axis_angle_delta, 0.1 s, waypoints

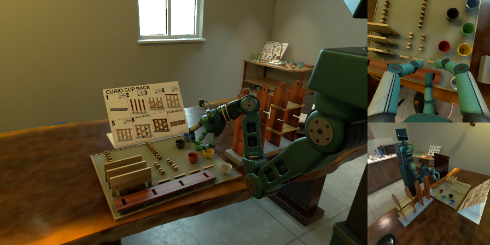R 488 182 164, 42 31 -85, -4 -93 -36, 27, tips 0 -22 153, 19 11 152, -19 11 152. Base. Camera -318 462 605, 89 -24 -39, -25 -97 2

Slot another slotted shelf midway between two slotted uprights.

position: -0.2 7.7 -0.9; rotation: -0.38 0.92 -0.04 9.6; gripper: 2.7; thumb: 0.0 0.0 0.0; index: 0.0 0.0 0.0; middle: 0.0 0.0 0.0
base: 0.1 0.0 0.0
